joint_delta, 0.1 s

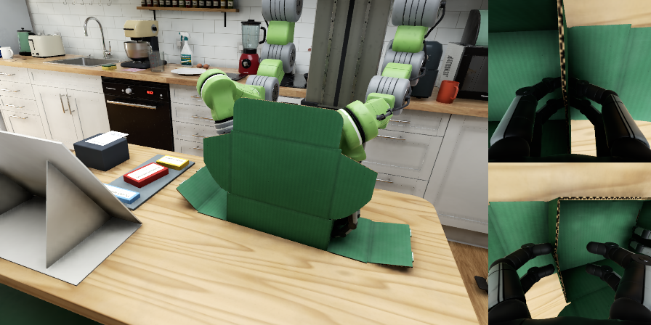R joints -1 2 44 63 150 135 46, 534 -105 918, 1 34 -94, -1 94 34, 46, tips 18 -31 131, 18 31 131, -18 31 131, -18 -31 130. L joints -9 1 58 37 139 120 56, 541 122 874, -2 0 -100, 4 100 0, 0, tips 18 3 143, 18 -11 144, -18 -8 143, -18 6 143. Torso joints 767. Base. Camera 1143 163 1309, -82 -37 -44, -43 90 3

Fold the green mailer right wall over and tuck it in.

R455484506522436470539499t500500499i500500500m500501501r500501501 L500508484493505489505500t500485494i500513496m500511496r500486493 B500500500
